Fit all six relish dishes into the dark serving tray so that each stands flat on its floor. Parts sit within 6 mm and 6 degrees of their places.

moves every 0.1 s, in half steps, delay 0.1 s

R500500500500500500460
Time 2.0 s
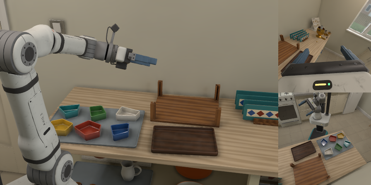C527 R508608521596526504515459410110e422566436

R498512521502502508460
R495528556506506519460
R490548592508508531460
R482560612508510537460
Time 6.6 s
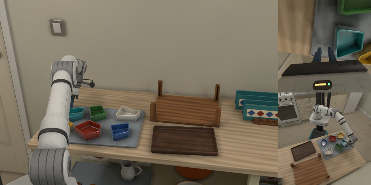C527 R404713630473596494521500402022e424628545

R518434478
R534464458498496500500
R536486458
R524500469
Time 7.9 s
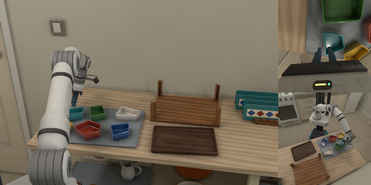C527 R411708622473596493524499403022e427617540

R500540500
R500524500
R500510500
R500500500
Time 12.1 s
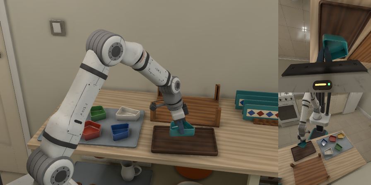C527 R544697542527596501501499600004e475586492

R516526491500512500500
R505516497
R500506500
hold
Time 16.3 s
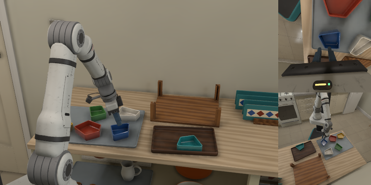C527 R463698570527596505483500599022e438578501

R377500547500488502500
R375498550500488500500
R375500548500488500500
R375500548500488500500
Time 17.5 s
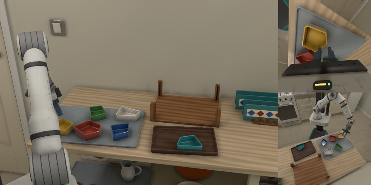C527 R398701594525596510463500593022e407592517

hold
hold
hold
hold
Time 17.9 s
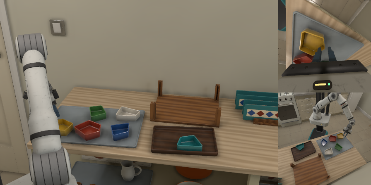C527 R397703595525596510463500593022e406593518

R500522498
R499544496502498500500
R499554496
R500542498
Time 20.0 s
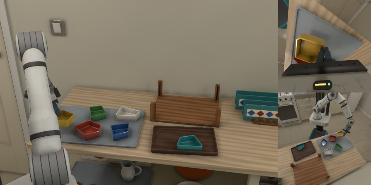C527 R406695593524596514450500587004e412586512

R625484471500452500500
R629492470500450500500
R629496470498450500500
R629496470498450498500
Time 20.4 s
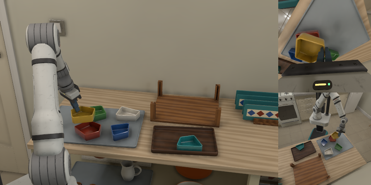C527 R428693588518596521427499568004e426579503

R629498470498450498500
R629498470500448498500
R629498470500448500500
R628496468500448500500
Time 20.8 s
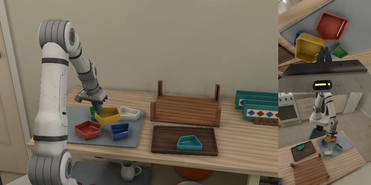C527 R455693582510596525408499538004e438577498

R628496468500448498500
R628498468500448498500
R628500468500448498500
R629498470500450498500
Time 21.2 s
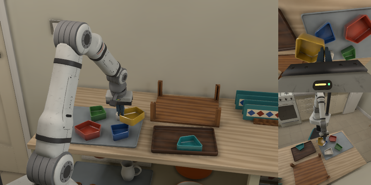C527 R484693575499596527400499499004e451578496

R628498468500450498500
R626498468500448498500
R628500466500448500500
R628502466500448500500
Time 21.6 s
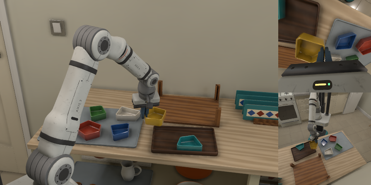C527 R510693569489596525407499464004e467584496

R620510467500452498500
R607518472502458498500
R580526480502470498500
R548530486500482498500
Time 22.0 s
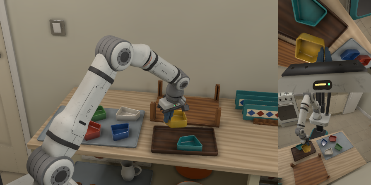C527 R531696563483596521421499439004e482594498

R519526494500492498500
R504516499
R500506500
hold
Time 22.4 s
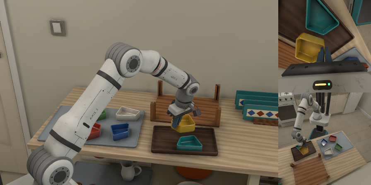C527 R534700563483596520423499436004e484597499

hold
hold
R498506498502500500500
R498514498502498502500
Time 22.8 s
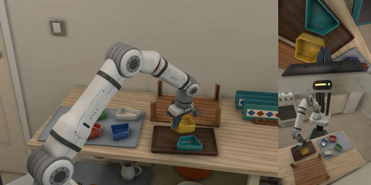C527 R534701563483596520423500436004e484597499

R498522498
R500526500
R500532500
R500532500
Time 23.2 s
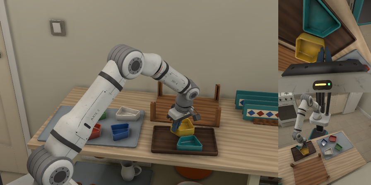C527 R534707562482596521424499435004e486599500

R502530500
R504524499
R506518499
R506512501500502498500
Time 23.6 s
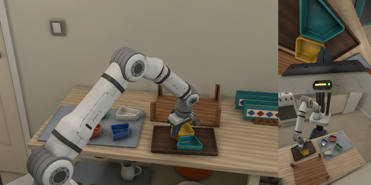C527 R534712562482596521424499435004e488602502

hold
hold
R500504500498500500518
hold
hold
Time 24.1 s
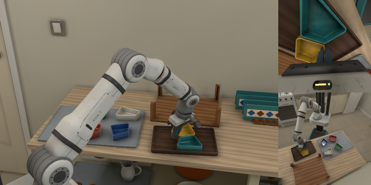C527 R535713563482596521423500436011e488603502

hold
R500498498500500500500
hold
R500492500
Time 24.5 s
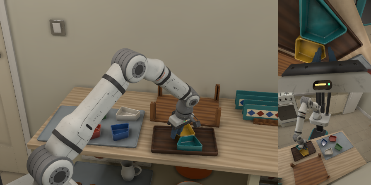C527 R535713563482596521423499436022e488603502

R498464500
R491434506500502500500
R460428526502504502500
R427442552502508502500
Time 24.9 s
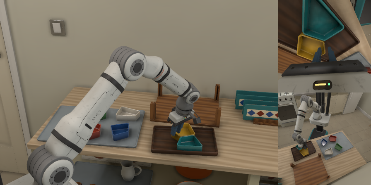C527 R534704563482596521423500437022e484598500

R401466567502510502500
R396482570502510502500
R394492571503510504500
R394496573503512504500
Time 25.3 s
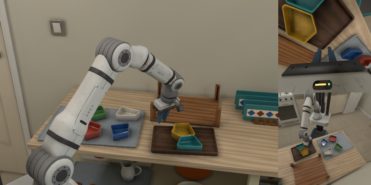C527 R514698576483596524419500442022e472592504

R392498571503512504500
R392498571504510501500
R394498571504510501500
R394500573505510503500
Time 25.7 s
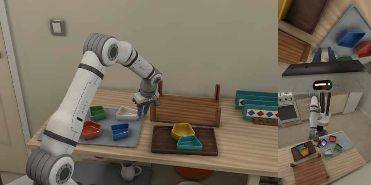C527 R492698591483595527414500448022e462591510

R394500571503512504500
R394500571502512502500
R394500571504510501500
R396504570504510501500
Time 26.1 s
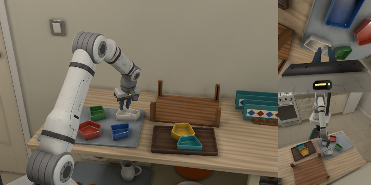C527 R471698605484594530410499456022e452592516

R407510564505510503500
R419514555504508501500
R444522538502506502500
R464524524
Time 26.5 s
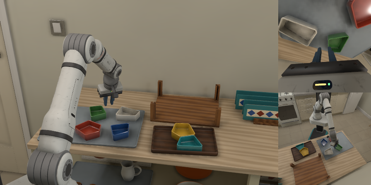C527 R453700617485593534408500461022e444596523

R484518509
R495506503
hold
hold
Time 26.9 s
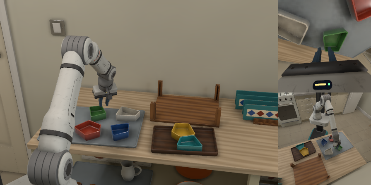C527 R449703619485593534408499462022e443597524

R500520500502500500500
R500540498
R498550498
R500540500
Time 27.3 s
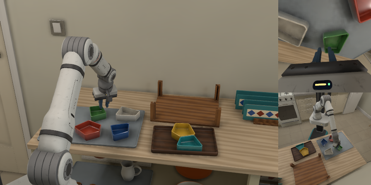C527 R449708619485593535408500462022e444600526

R500524500
hold
hold
hold
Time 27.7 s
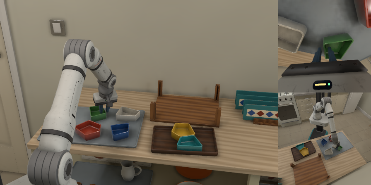C527 R449713619485593535408500462022e444601528

hold
R500500500500500500478
hold
hold
hold
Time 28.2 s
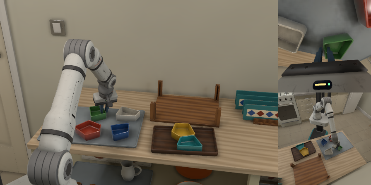C527 R449713619485593535408500462006e444602528

hold
hold
R500492498
R500456500
R504416497500502500500
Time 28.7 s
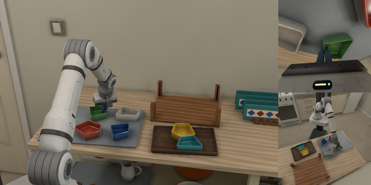C527 R449712619485593535408500462004e444600527

R530402478502514500500
R560418453500530500500
R590448433500544500500
R603472424500552500500
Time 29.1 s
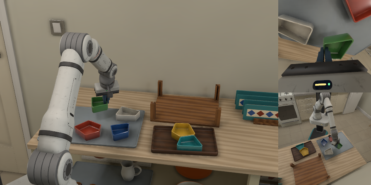C527 R460694611492592537402500479004e445589515

R610492420500556500500
R613496422500556500500
R615498424498556500500
R617498425498558500500
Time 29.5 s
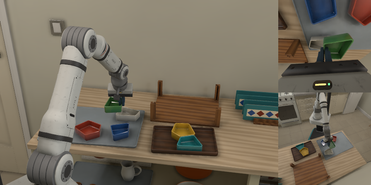C527 R482693596506592538402500518004e451583506

R622500428500558500500
R623500432500558500500
R626500438500558500500
R627500443500558498500
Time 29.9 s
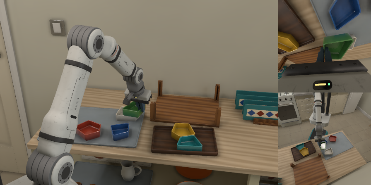C527 R507693582520592532416499555004e458583501

R630500447500558498500
R631500451500556500500
R632500457500556500500
R632502459500556500500
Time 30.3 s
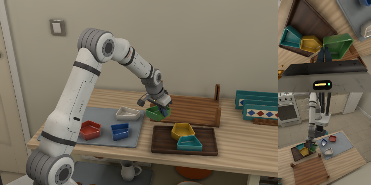C527 R530693573530593524440499580004e468587500

R633504463500556498500
R632508465500556498500
R619516472500550498500
R600524478500542500500
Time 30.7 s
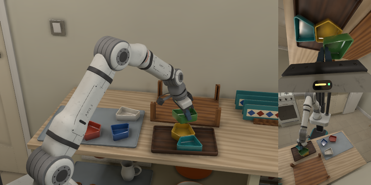C527 R556694566537593510475499597004e480596503

R564532485500526500500
R531534494500514500500
R508524498
R502510500
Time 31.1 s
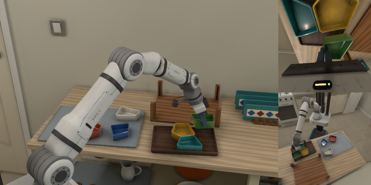C527 R568701564537593504492500600004e486604505

R500502500
hold
hold
hold
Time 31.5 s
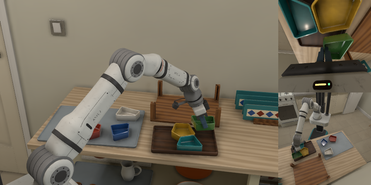C527 R568701564537593504491500600004e487604506

R500504498
R499510496
R499520496
R500526498
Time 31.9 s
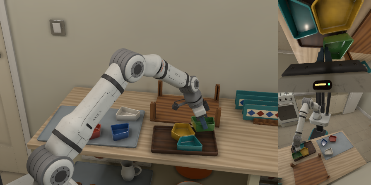C527 R568703563537593504491499600004e487605506

R500532500
R500534500
R500530500
R498524500
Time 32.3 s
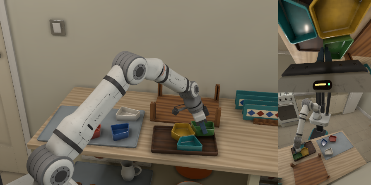C527 R568710563537593504491500600004e489608507

R498516502
R500514502
R500506502
hold
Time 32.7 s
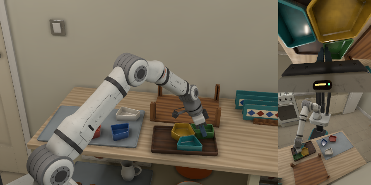C527 R568712564537593504491499600004e489609508

hold
R500504500500500500518
hold
hold
hold
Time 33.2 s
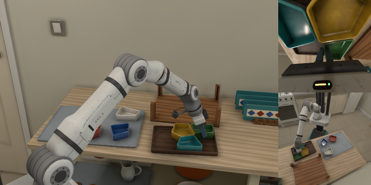C527 R568713564537593504491499600018e490610508

hold
hold
R498482500
R496446501
R473426506500496500500
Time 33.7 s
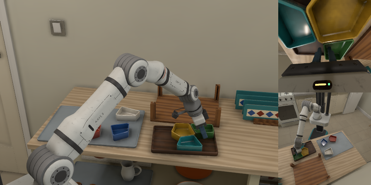C527 R568709564537593504491499600022e488607507

R431430512500492500500
R396456519500486500500
R378474521500484502500
R373490520498484502500
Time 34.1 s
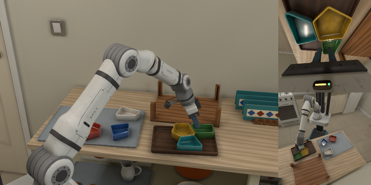C527 R550699567537593507483499599022e476595505

R374496522498484502500
R372500524498482502500
R372500522498482502500
R372500522500484502500
